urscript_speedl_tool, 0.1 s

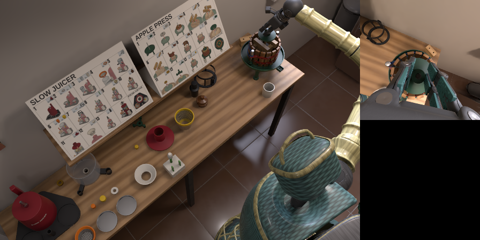R 378 1274 1254, -30 89 34, 70 -3 71, 31. Base. Camera 2323, -5 87 50, 100 5 0

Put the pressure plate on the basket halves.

speedl(in_tool([-0.045, -0.012, 0.082, 0.00, 0.00, 0.00]), a=5)
rq_move(219)
set_base([0.000, 0.000, 0.00])
